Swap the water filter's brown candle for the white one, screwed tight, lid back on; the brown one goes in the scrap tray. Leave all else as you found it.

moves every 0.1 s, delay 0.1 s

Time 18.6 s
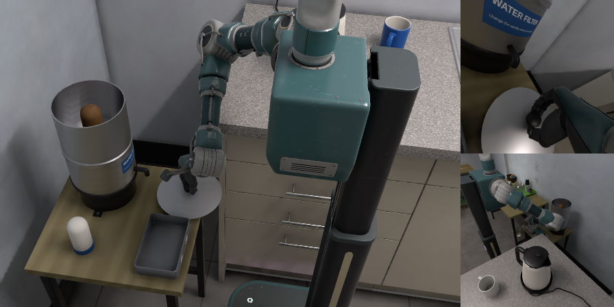C547 R473788490500600500461500592028t515523624i524567626m506565625r490543556l478542551e493701537

R501489499t500499500i500502500m500502500
R500477499t500498500i500503500m500503500
R499461499500501500500t500492500i500508500m500509500r500499502l500499501
R498450498500503500500t500487500i500513500m500514500r500498506l501498505e497479512
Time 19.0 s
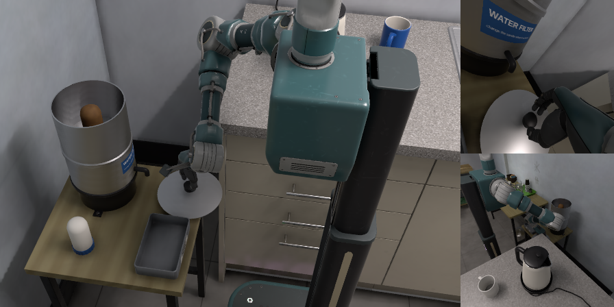C547 R473779490500600500461500592036t515520624i524572626m506570625r490543556l478542551e494698540

R494442499500506500500t500485500i500515500m500517500r500499504l500499503e495476510
R491439499500509500500t500491500r500497504l501499505e494477508
R489439499500512500500r500498504l501499504e489474505
R488439499500513500500e478459500
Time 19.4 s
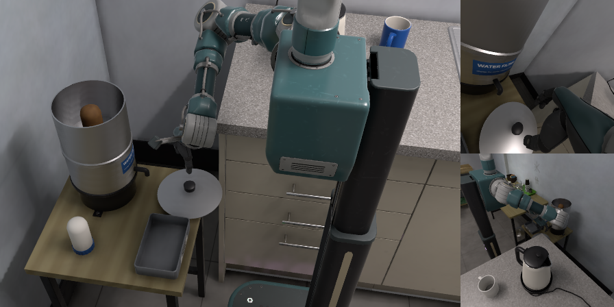C547 R469755490500600499473501596065t515507624i524587626m506587625r490540563l479540557e491688543

R486438499500513500500r500500502l500500502e473444498
R486438499500514500500r500500502l500500501e476437497
R487438498500514500500e483438497
R487438499500514499500r500501501
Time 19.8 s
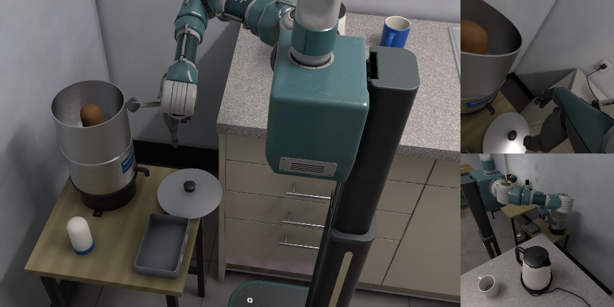C547 R464729490499600499491500600066t515506624i524587626m506587625r490539565l479539559e481664542

R484439500500514499500
R479443500500514499500e498442493
R467456500500516500500e496443486
R453471500500517500500e492450478
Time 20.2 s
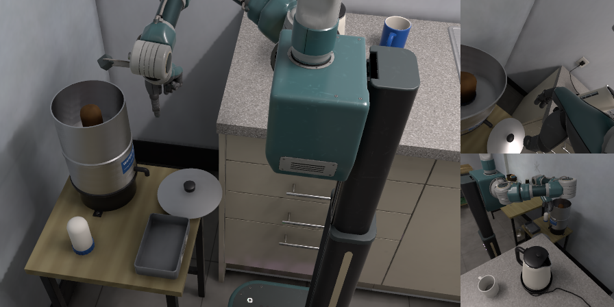C547 R454707491500600500513500599066t515506624i524587626m506587625r490540566l479539559e479641539

R443486502500516500500e488457470
R439494503500515500500e484463462
R440498504501515501500e480480461
R442500503501514501500e478500466
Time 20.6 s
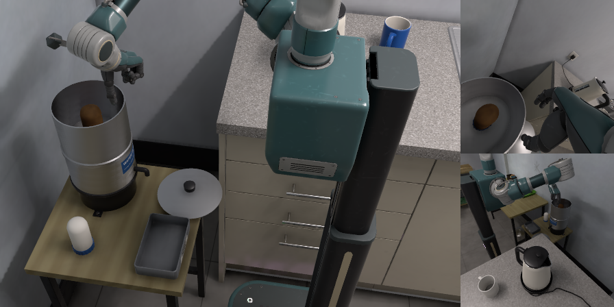C547 R429703493501600500535500593066t515506624i524587626m506587625r490540566l479539559e472627524

R453505503500512501500e479513474
R466509502500510501500
R483507501500506501500
hold
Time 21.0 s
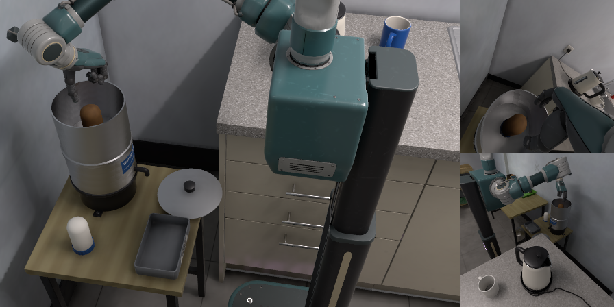C547 R413705494500600499549500587066t515506624i524587626m506587625r490540566l479539559e465631516

hold
hold
R501515499t500502500i499498500m500498500
R500530499t500506500m500497500
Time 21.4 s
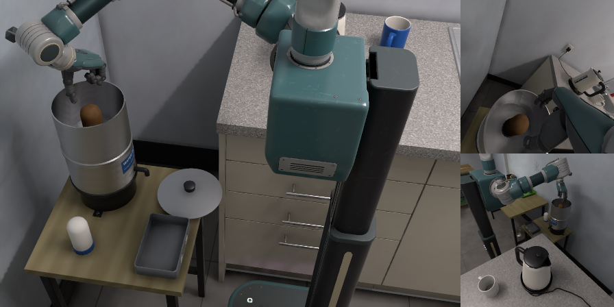C547 R414707494500600499549501587065t515507624i524586626m506587625r490540566l479539559e465632516

R500541499t500502500i500499500m500498500
R500542499
R501535499501500500500e493519494
R502524498t500499500e495512494
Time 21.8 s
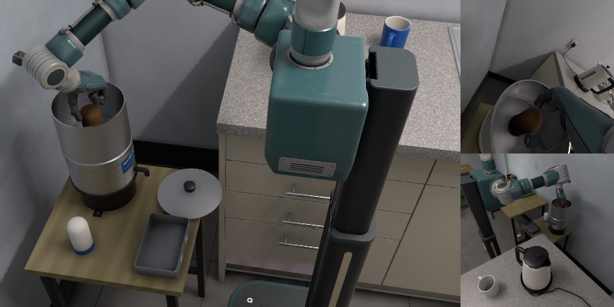C547 R413724494500600500549500587061t515509624i524585626m506585625r490540566l479539559e462642514

R502512498
hold
hold
hold
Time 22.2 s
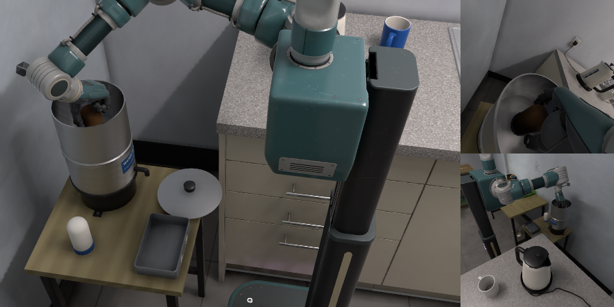C547 R414727494500600500549500587061t515509624i524585626m506585625r490540566l479539559e461643514

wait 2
R500499499
hold
R501499498
R501499498
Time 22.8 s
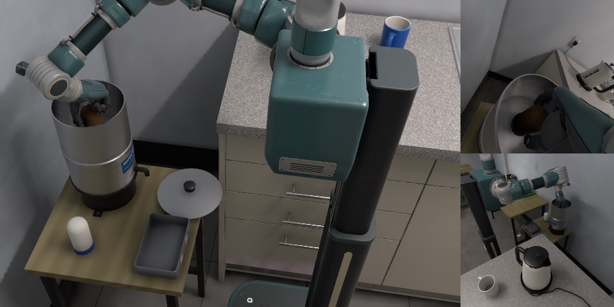C547 R413727494500600500549500587061t515509624i524585626m506585625r490540566l479539559e461643514

hold
hold
Rt500506500i500495500m500494500
Rt500511500i500489500m500489500
Rt500512500i500488500m500488500
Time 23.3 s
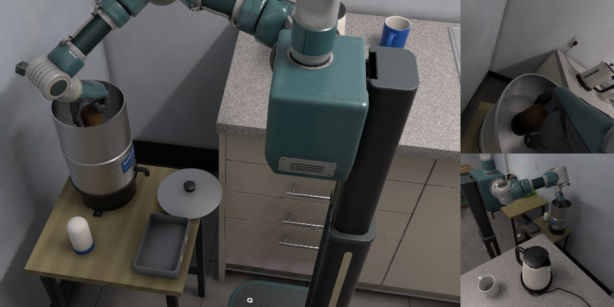C547 R413727494500600500549500587051t515514624i524580626m506579625r490540566l479539559e461643514

Rt500499500i499500500m500501500
Rt501509498i499497499m500496498r500500499l500500499
Rt502527493i499488497m499488496r500500497l500500497
Rt504541486i498479495m499480493
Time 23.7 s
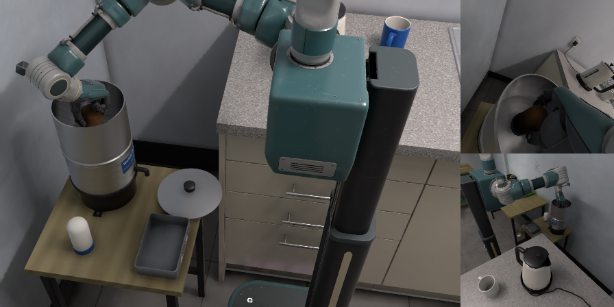C547 R413727494500600500549500587044t515519624i524578625m506578625r490540564l478539558e461643514

Ri498479495m499480493r500500497l501501497
R501499499500492500500t504541484i498475494m499476492r500500497
R502499499500477500500t504541484l501501498
R501499499500462501500r500500497l500500498
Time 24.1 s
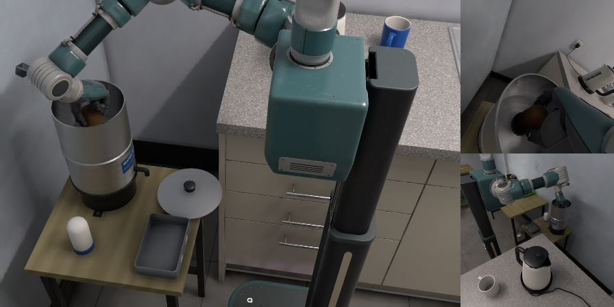C547 R414727494500600500536500593042t519520624i523578625m505575625r490540561l479540555e462642515

R500499499500450500500t499542484m501478493l500500498e513491522
R500499499501443500500t496542484m502480493r500501497l500500498e519498533
R499499499501441501500e525502541
R500499499500441501500t497538486i497479495m501481493l500501498e530505544
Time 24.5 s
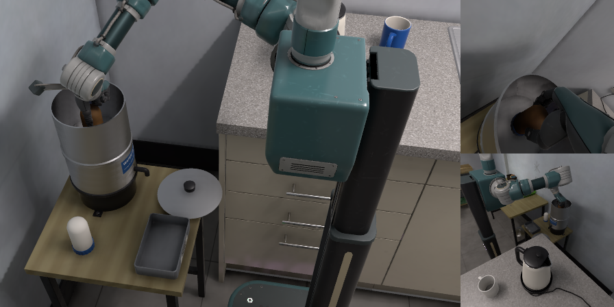C547 R413727494500600500461500592041t516519624i525576625m506576625r490541558l479541552e470640528

R501499499500442500500t500536488i497481496m500481494r499501499e535507545
R501499499501442500500e538510543
R501499500501442501500t502534489m500481494r500501499
R501499500500445501500
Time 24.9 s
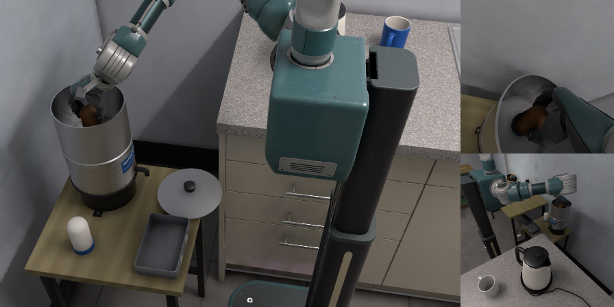C547 R413727494501600500405501532042t514519624i525576625m506576625r490542557l478541551e485643544

R501499500500451501500t502533490i497483497m500482495r500501499
R501499500500457501500
R501499500500465500500
R500499500500471500500
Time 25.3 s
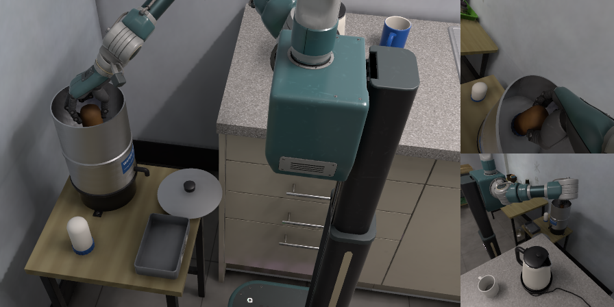C547 R414727494501600500405501469042t514519624i524577626m506576626r490543556l478541551e493641550

R499499500500474501500
R499499500500476501500e503514505
R500499501500476500500
R500499501500473500500t501532490m501484494
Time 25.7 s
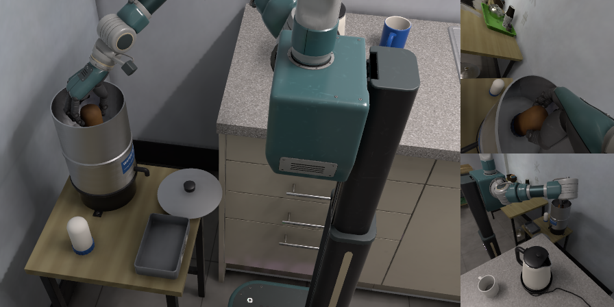C547 R414727494500600500422500437042t515519624i524576626m505576626r490543556l478541551e494644551

R500499501500470500500i498483496
R500499500500465500500t500533490
R500500500500458500500t501535489i497481495m500482494
R500500500500452500500t501536488e474521482
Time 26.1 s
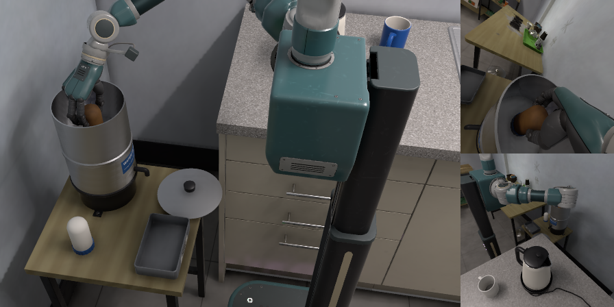C547 R414727494500600500462500407042t516519624i525576626m507576625r490543556l478541551e491655550

R501500500500447499500i497480495m499481494
R501500499501443499500t501537487i497479495m499480493e459512464
R501500499501441499500t501538487
R501500499500441500500e459506454
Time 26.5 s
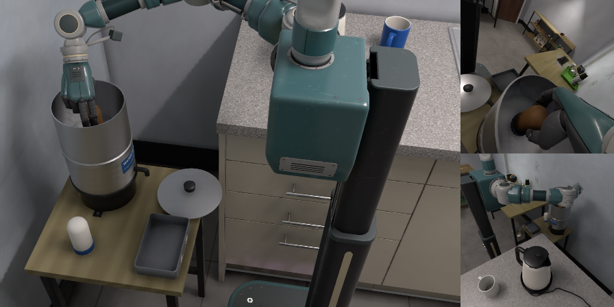C547 R413727494499600500540500408042t516519624i524576625m506576625r490543556l478541551e476660538

R501500498500441499500
R502499498501443499500e470499455
R502499498502451499500
R502499498502462499500
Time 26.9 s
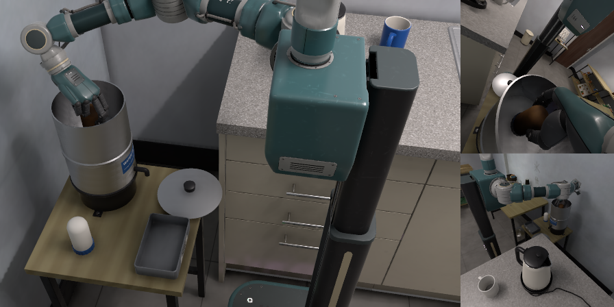C547 R413727494500600499593500463042t515519624i524576625m506576625r490543556l478541551e464660522

R502499498501479499500
Rt501537487i497480495m500481493
hold
Rt501533490i497482496m501483495
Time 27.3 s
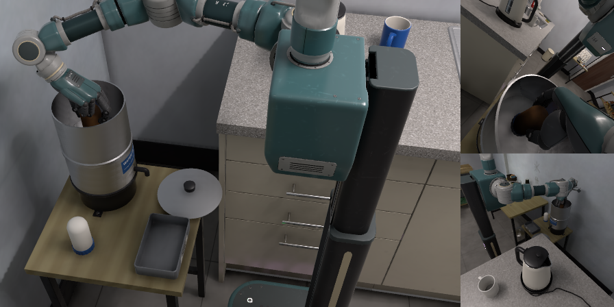C547 R413726494500600500598500480042t515519624i524576625m506576625r490543556l478541551e463660519

Rt500522495i498488498m501489497
Rt500505500i500497500m500497500
R502499498500501500500t500499500i500501500m499501500
R502500498500502500500i500502500m499501500
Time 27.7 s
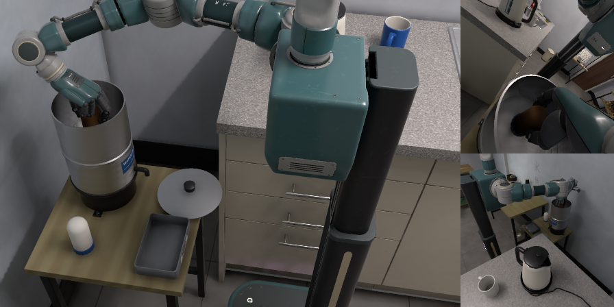C547 R413726494500600500598500480045t515516625i525577626m506576626r490543556l478541551e463660519

R501500499500503500500t500500499i500502500m500502500
R501500499500505500500t500499500i500502500m500503500
R502499499500511500500t499493500i500506500m500507500r500499502l500499501
R502499500500522500500m500505500r500497503l500498505e505500510
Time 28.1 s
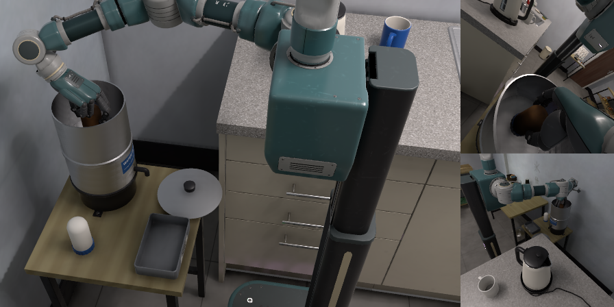C547 R413727494500600500596500471052t515514624i524581626m506581626r490542556l478541551e463661520

R501500500500535500500t500497500i499502500m500501500r500498506l501498505
R501499500500546500500t500501500i499499500r500499504l501498504
R501500500500554500500l501500504e528500539
R501499500500557501500r500500502
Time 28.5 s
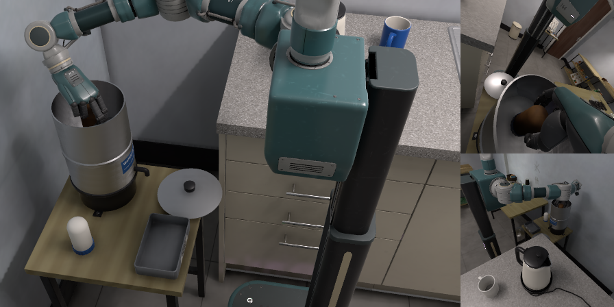C547 R413727494500600500562500421056t515511624i524582626m506582626r490540562l479539557e471661532

R501498499500558501500r500500502l500500502
R501498499499558501500r500500502l500500501e539494539
R501499499499557501500r500500502l500500501
R501499499499552501500r500500502e532486524
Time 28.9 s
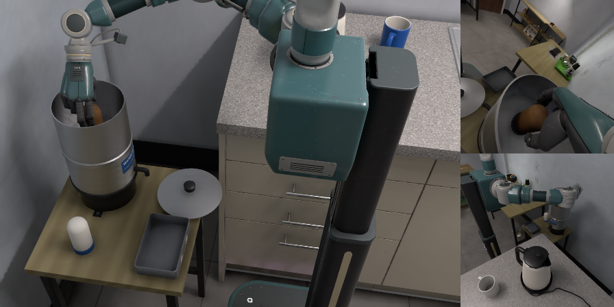C547 R414727494501600500474501403056t515511624i523582626m506582626r490540565l479539559e487657548

R501498498499547501500r500500502
R500498498500541501500
R501500498500536500500e507475502
R501499498499531500500
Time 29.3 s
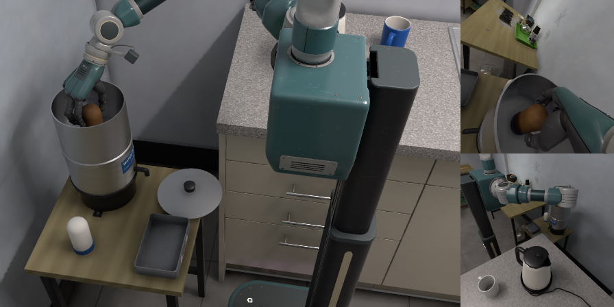C547 R413727494501600501426501433056t515511624i523582626m506582626r490540566l479539560e494648552

R501498497499528500500e500481497
R502499497500528500500
R502500498500528500500
R501500499500529500500
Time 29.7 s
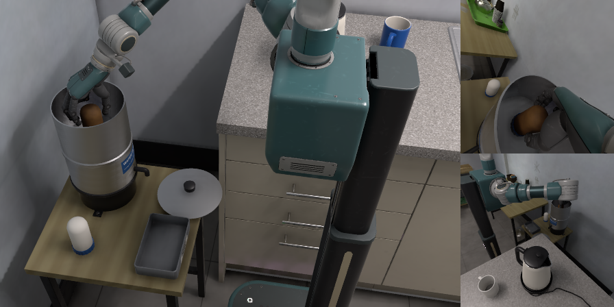C547 R414727494501600500407501462056t515511624i523582626m506582626r490540566l479539560e494642551

R501500499500536500500
R500499499500543500500e486509492
R500499498500549500500
R500499497500554500500e469504477
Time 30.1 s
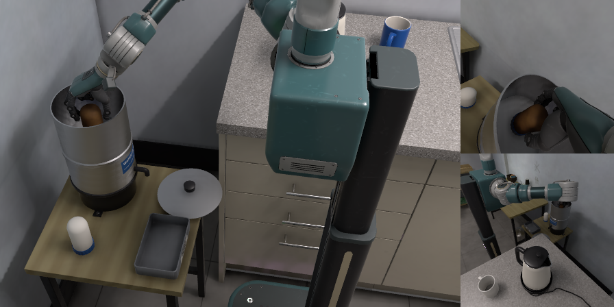C547 R414727494501600500402501520056t515511624i523582626m506582626r490540566l479539560e488646548

R500500498500557500500
R500500498501558500500e462505464
R502501499501558499500
R502500498500558499500e470510465
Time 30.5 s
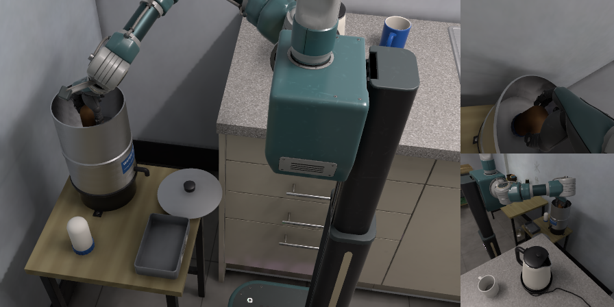C547 R413727494499600500457500590056t515511624i523582626m506582626r490540566l479539560e474649535

R502500498500554499500
R502500498500546499500
R502500499500530499500
R502500499500513500500
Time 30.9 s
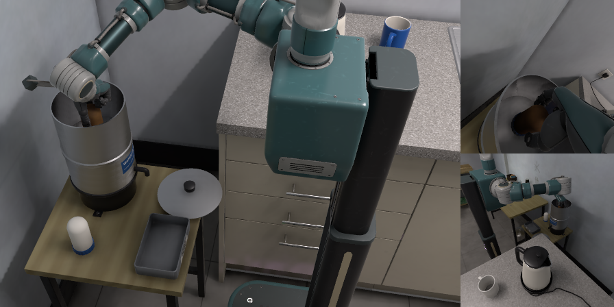C547 R413727494500600500510500600056t515511624i523582626m506582626r490540566l479539560e466654525

R502500499500503500500
R501499499
Rm500499500
Rt500506500i500494500m500493500
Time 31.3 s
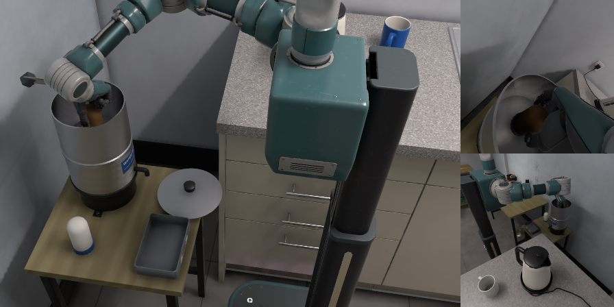C547 R414727494500600500512500599055t515512624i523582626m506581626r490540566l479539560e466654524

Rt500512500i500489500m500489500
Rt500502500i500499500m500499500
Rt501513498i499494499m500495498r500500498l500500499
Rt503531492i499486497m500487495r500500497l501500497
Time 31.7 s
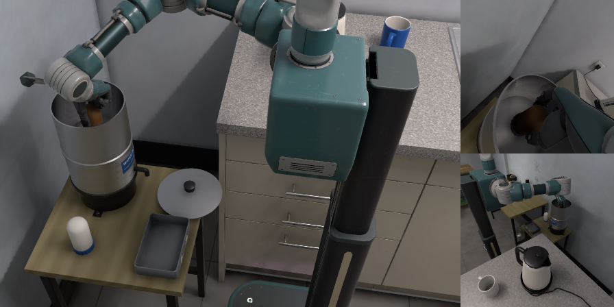C547 R413727494500600500512500599046t515516624i523578626m506577626r490540566l479539559e466654524

Rt504543484i498478494m500479492r500500497
R501499499500491500500t504541485i498478495r500500497l501501497e503494504
R501499499500476500500t504543483i498475494m499477492r500500497
R501499499500460500500r500500497l500500498
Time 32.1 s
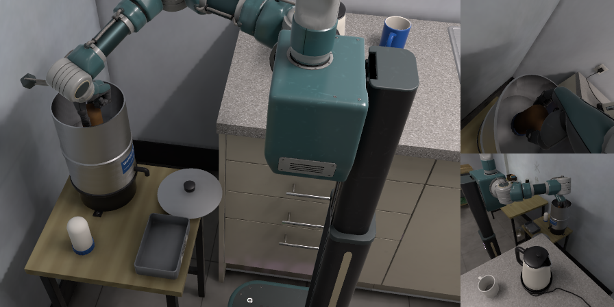C547 R413727494500600500497500600042t516519624i524577625m506576625r490540562l479540556e467652526

R500499499500449500500r500500497l500500498e522487529
R500499499501443501500
R500499499501442501500t504541485i497478495m500479493r500501497l500501498e533489536
R501499499500442500500t503539486i497479495m501480493l500501498
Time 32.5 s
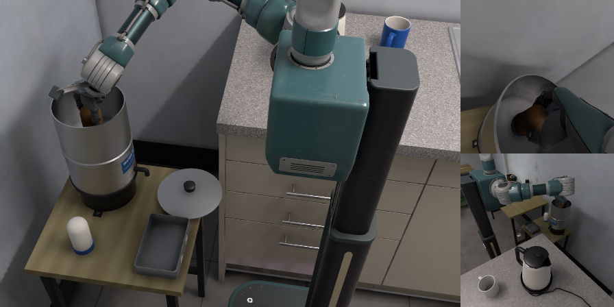C547 R414727494500600500427500569042t515519624i524576625m505575625r491540558l479540553e478647539

R501499499500441500500t503537487i498480495m501481494e538496533
R501499499500443501500t503536488r499501499l500501499
R501499499500447501500t503535489i498481496m500482494l500501499e526493518
R501499498500455501500t502534489r499501499e514486507
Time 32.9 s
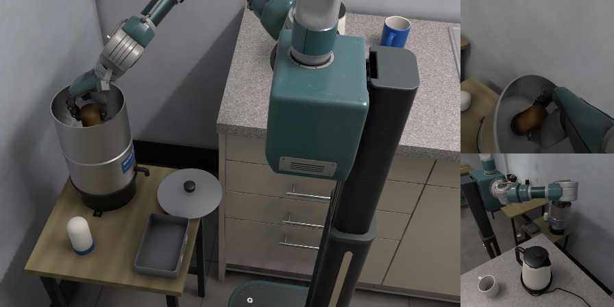C547 R414727494501600500400501494042t515519624i525577625m507576625r490541557l478542551e492645550

R501498498500464501500t502533490i497482496m499482495r500502499
R501498498500470500500t502532490m499483495
R500498499500473500500e502503502
R500499499500475501500t503533490i498481496m500482494e506521508
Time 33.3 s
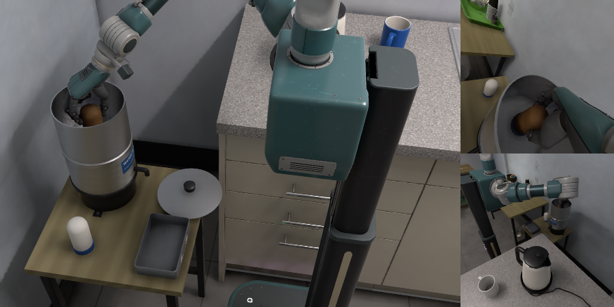C547 R414727494501600500414501450043t515518624i524577625m506575625r490543556l478542551e493641550

R500499500500474501500t503535489m500482494e507534510
R500499500500470500500
R501499500500466500500
R501499499500460500500e486522492
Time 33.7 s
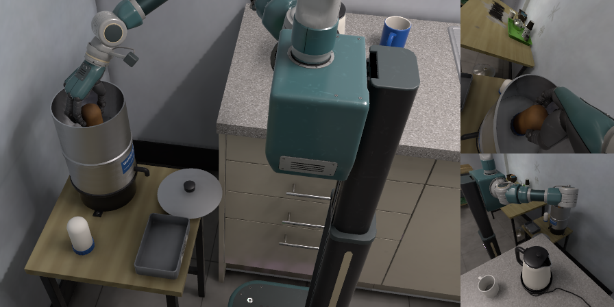C547 R413727494501600500442500419042t516519624i524577625m506575625r490543556l478542551e494653552

R501499499500455500500t502536488i498480495
R501499499500450500500e471515478
R502499499501445500500
R502499499501441500500i497479495m500481493e459508461
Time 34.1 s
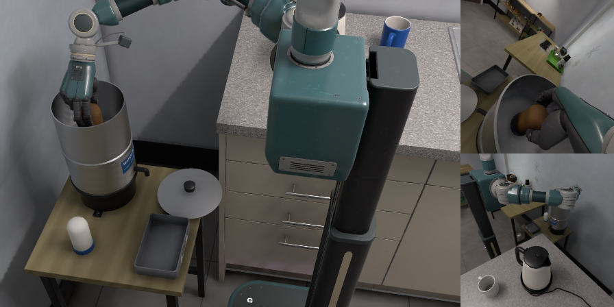C547 R413726494500600500508500400042t516519624i524577625m506575625r490543556l478542551e482660544

R502500499501440500500
R502499499501441500500
R502499499501442500500t502538487e467499454
R502499499501447499500
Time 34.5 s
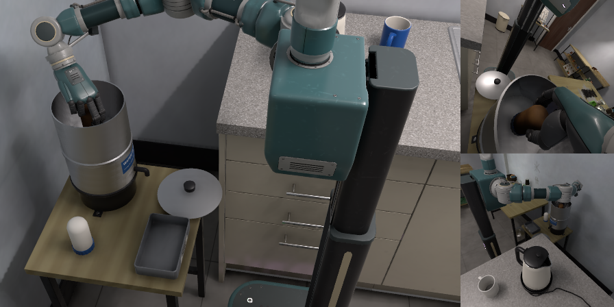C547 R413726494499600499580500440042t515518624i524577625m506575625r490543556l478542551e467661527

R502499499501455499500
R502499499500471500500
R502499499500487500500
hold
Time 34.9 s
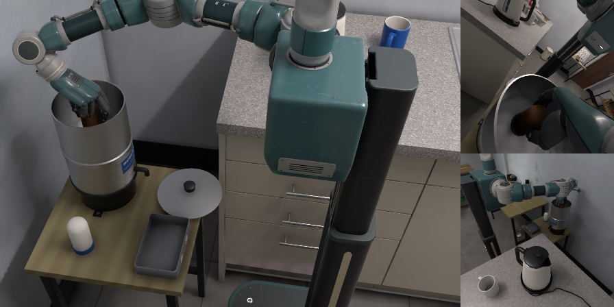C547 R413726494500600499598500481042t515518624i524576625m506575625r490543556l478542551e463660519

R502499499501500500500
hold
Rt503534490i498482496m499483495
R502499499500501500500t501516497i499492499m500492498
R502499499500502500500t500499500i500501500m501500500
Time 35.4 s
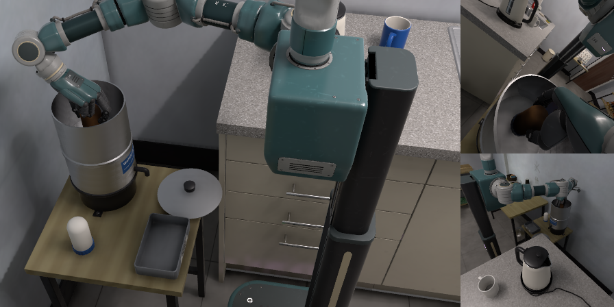C547 R413726494500600500598500481043t515518624i524577625m506575625r490543556l478542551e463660519

Rm501501500
R502499499500502500500t500499500i500502500m500502500
R501500499500504500500t500499500i500502500m500502500
R501500499500507500500t501498500i500504500m500504500
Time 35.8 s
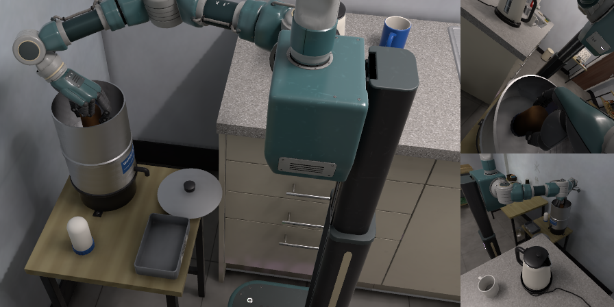C547 R413726494500600500598500478048t514515624i524578625m506577626r490543556l478542551e463660519

R501500499500517500500t501494500i500505500m500505500r500498504l501498502e504501506
R501499499500529500500t500496500i500503500m500503500r500499504l501497503
R501499499500541500500t500498500i500500499r500498507l500498506
R501500499500550500500t500501500i500499500e523503534
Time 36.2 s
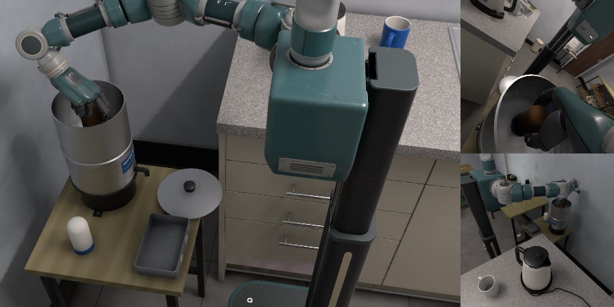C547 R413726494500600500586500450057t515510624i524583625m507582626r490542559l479539554e467661526

R501499500500556501500r500500503l500500503
R501498500500558501500r500500502l501500502e535496543
R501499499499558501500r500500502
R501499499499558501500l500500502e539490536
